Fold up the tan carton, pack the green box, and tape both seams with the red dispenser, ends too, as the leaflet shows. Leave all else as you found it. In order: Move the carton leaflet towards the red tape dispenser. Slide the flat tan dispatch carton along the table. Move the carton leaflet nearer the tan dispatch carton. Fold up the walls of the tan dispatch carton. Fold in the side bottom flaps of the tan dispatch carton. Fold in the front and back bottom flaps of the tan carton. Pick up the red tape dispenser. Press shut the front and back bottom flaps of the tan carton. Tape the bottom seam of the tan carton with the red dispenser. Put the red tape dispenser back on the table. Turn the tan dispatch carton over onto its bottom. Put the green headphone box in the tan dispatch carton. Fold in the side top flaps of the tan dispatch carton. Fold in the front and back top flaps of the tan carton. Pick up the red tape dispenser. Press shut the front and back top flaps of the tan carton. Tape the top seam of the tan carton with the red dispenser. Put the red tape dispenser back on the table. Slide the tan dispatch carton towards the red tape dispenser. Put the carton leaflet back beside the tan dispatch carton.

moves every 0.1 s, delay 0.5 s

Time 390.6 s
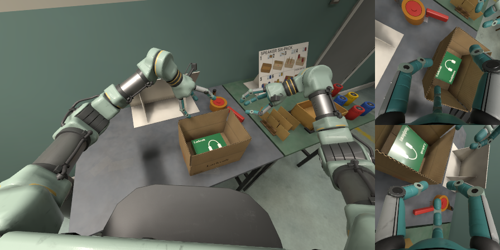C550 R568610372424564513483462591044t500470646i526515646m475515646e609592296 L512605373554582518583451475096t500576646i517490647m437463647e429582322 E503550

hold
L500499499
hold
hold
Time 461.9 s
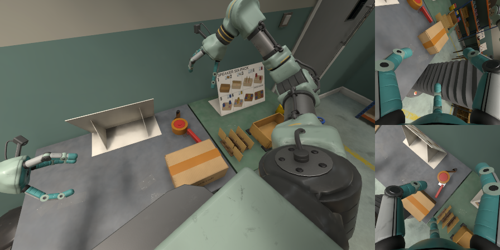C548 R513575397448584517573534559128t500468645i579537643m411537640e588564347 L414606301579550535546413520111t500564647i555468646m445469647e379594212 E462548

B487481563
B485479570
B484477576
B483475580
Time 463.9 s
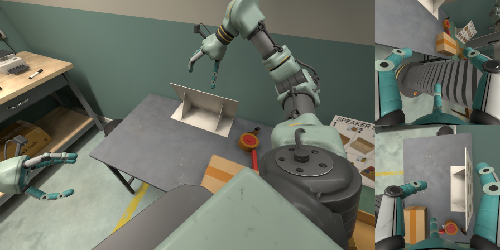C548 R513575397448584517573534559128t500468645i579537643m411537640e587564348 L414606301579550535546413520111t500564647i555468646m445469647e378594213 E462548

hold
hold
Rt500482501i489502503m505510500
Ri481498506m504511499
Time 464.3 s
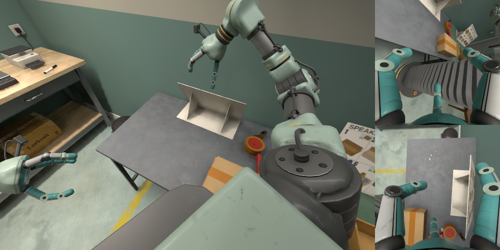C548 R513575397448584517573534559128t500468645i579537643m411537640e587564347 L414606301579550535546413520111t500564647i555468646m445469647e378594213 E462548

Ri481496506m514503507
Rt500494500i483493504m512498506
Ri484491503
Ri486492502
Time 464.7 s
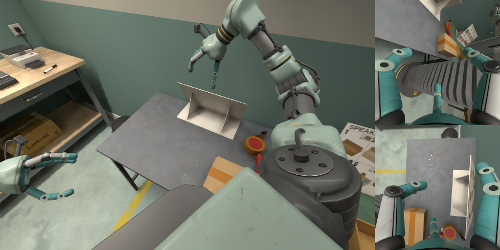C548 R513575397448584517573534559128t500468645i579537643m411537640e588564347 L414606301579550535546413520111t500564647i555468646m445469647e379594212 E462548

Ri489494501
Ri492496499m496502498
Ri494497499
Rt500498501i495497499
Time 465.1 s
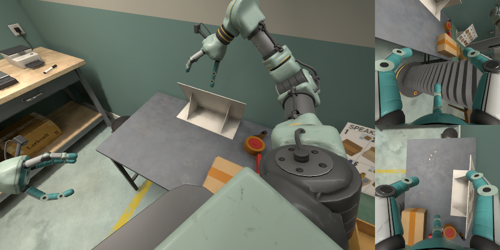C548 R513575397448584517573534559120t500450646i559534649m425543646e588564347 L414606301579550535546413520111t500564647i555468646m445469647e379594213 E462548

Rt500497501i495497498m497501499
Rt500497501m498501499
Ri496497498m499501499
R500501500500499498500i496498498m502499501
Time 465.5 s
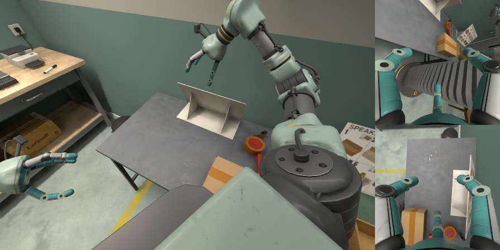C548 R513575397448584517573534559104t500449646i545526651m432539650e588564347 L414606301579550535546413520111t500564647i555468646m445469647e379594213 E462548

R504513509501497487500i497498498m503498501
R507527520502494475500m505497502
R510537528503492465500m503498501
R510540531504491461500m504498501
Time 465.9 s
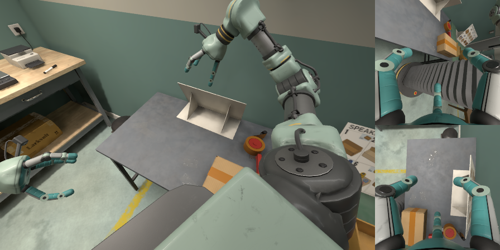C548 R513575397448584517573534559103t500447647i538522649m429541649e588564347 L414606301579550535546413520111t500564647i555468646m445469647e379594213 E462548

R511540531504491460500m504498501
R512541531504491460500m505498501e450500514
R512541530504491461500m505497501e449502512
R513542530504491461500m505497501e446508509
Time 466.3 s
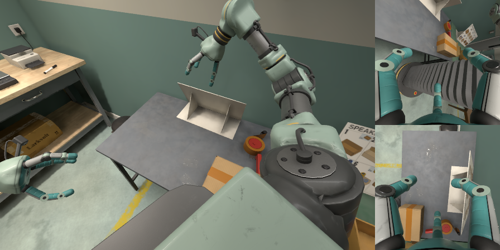C548 R514579400458589516575524561098t500446647i534520647m433539650e583564350 L414606301579550535546413520111t500564647i555468646m445469647e378594213 E462548

R513543530504491461500m505497500
R512541528504492463500m505497500
R508529519503494473500m505497500
Rm506497500
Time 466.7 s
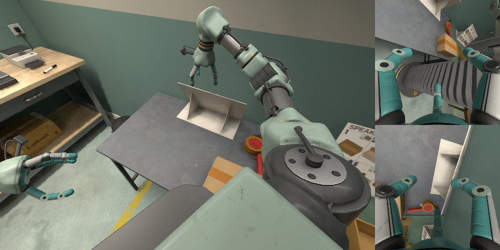C548 R520594411500599517571488570095t500446647i534520646m437536651e567563355 L414606301579550535546413520111t500564647i555468646m445469647e379594212 E462548

Rm506497500
Rm506497500
Rm505497499
Rm505497499
